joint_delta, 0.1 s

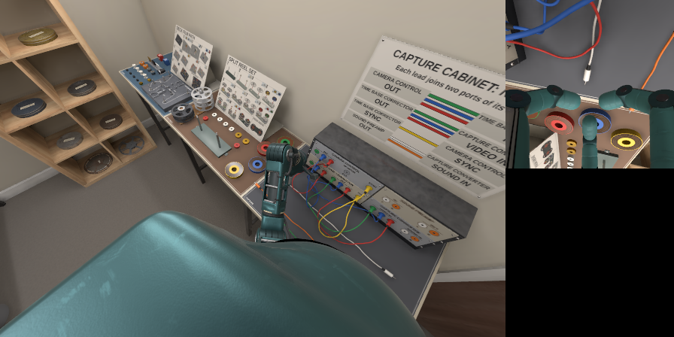R joints -36 18 110 -33 -94 -126, 475 218 964, 15 14 -98, -89 45 -7, 25, tips 0 -21 136, 18 10 136, -18 11 137. Torso joints 732. Base. Camera 81 49 1614, 40 37 -84, 68 -73 0

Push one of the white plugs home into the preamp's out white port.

R497551368536544414501t500500500i500500500m500500499 B500500500
